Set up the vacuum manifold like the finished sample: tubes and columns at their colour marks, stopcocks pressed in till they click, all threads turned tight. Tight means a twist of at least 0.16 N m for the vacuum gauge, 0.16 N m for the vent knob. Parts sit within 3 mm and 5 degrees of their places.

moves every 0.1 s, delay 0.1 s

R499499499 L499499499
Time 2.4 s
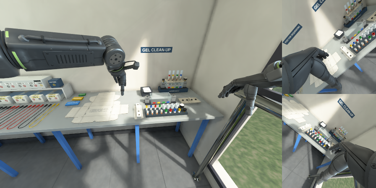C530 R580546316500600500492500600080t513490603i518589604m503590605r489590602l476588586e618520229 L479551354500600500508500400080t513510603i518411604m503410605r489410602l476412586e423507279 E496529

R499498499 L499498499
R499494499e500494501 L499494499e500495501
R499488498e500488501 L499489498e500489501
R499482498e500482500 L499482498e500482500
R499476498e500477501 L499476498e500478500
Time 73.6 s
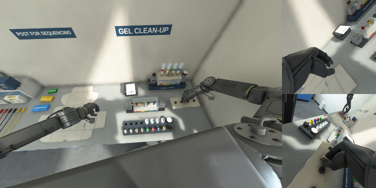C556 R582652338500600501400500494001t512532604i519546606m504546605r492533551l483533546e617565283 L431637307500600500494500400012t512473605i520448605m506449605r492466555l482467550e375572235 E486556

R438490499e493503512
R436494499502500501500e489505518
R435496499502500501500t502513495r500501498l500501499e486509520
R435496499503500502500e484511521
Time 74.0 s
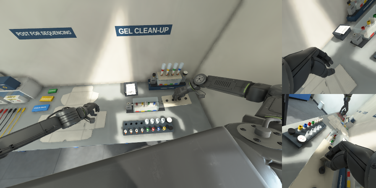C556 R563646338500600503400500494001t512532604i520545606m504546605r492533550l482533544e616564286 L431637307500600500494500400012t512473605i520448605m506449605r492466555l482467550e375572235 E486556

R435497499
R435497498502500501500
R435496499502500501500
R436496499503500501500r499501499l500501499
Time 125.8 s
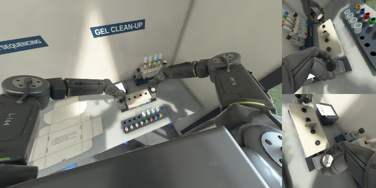C556 R525654363525596487416528546043t513511605i520567605m505567605r492534555l482533549e579563318 L463654338483596476444471423031t513483605i520438606m505439605r492466555l482468549e411562289 E486556

R498499495500430501500 L496499501502430500500e503512499
R499499495500431501500 L496499500501431500500e508514501
R500499495500431501500 L497499499501431500500e513514503
R501499495500431500500 L497499498501431500500e517510506
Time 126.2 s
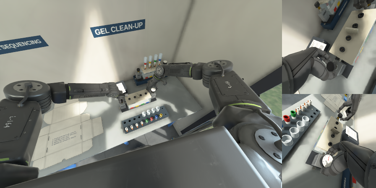C556 R525654363527596509409528470043t513511605i520567605m505567605r492534556l482532550e574569318 L462654338506596472519472406031t513483605i520438606m505439605r492467556l482467550e412567289 E486556

R502499496500431500500e468504508 L496500497500431500500e521509508
R502499497500431499500e468502507 L497500496500431500500e525504511
R503498498500433499500e469496508 L498500495499432501500e528498512
R503499498500436499500 L499499495499436501500e530493514
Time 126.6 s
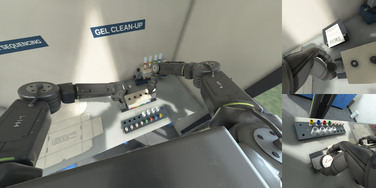C556 R525654362511596526460528413043t513511605i520567605m505567605r492534556l482532550e565570321 L462654338525596486581472449031t513483605i520438606m505439605r492467556l482467550e419568292 E486556

R503498499500447499500e479492506 L499499496499447501500e524494510
R502499499500459499500e483491505 L499499497500459501500e519495507
R501499499500473499500 L500499498500473500500
R501499499500483499500 L500499498500483500500
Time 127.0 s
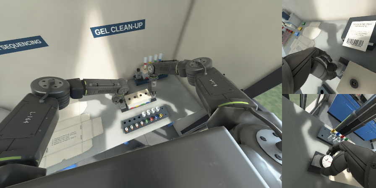C557 R525654362495596527517528405043t513511605i520567605m505567605r492534556l482532550e559567322 L462654338528596502596472505031t513483605i520438606m505439605r492467556l482467550e426566295 E486556

L499499498500491500500
R500499499501496500500
L500499498
hold
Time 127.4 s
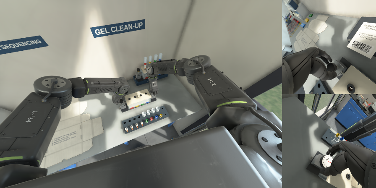C556 R526654362492596527527528408043t513511605i520567605m505567605r492534556l482532550e559566322 L462654338527596505595472516031t513483605i520438606m505439605r492467556l482467550e426566295 E486556

hold
R500499498500501500500t500505500i500495500m500495500 L500500499500501500500t500495500i500507499m500505500
hold
R500500498499502500500t500505500i500495500m500495500 L500500499499502500500t500495500i500507500m500505500
